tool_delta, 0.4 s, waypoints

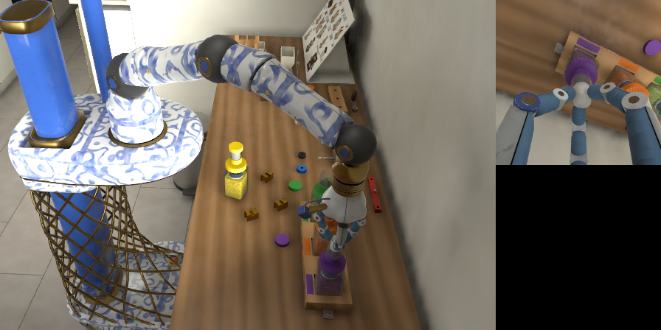R 196 751 672, 0 100 0, 14 0 99, 18, tips 0 -12 146, 16 12 146, -16 10 146. Base. Camera 943, 1 63 77, 100 -1 0

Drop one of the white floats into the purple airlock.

R500500501500500500504t500498500i501501500m499501500
